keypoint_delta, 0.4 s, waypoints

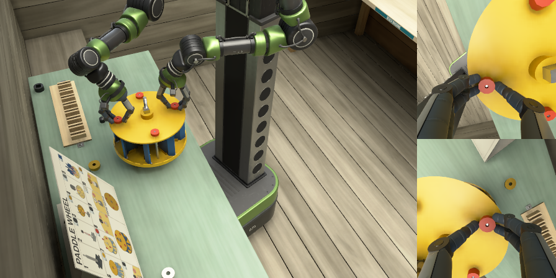R -309 1039 1123, 0 100 -1, -99 0 11, 23, tips 0 -21 145, 12 19 146, -12 19 147. L -122 1041 1193, 1 100 1, -100 1 2, 23, tips 0 22 146, 12 -19 147, -12 -18 147. Base. Camera 1230, 0 71 70, 100 1 0

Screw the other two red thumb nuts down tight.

R500501498474500491524500515t500513495i500490496m500490496 L501500502521499511473500485t500485494i500510496m500511496 B500500500
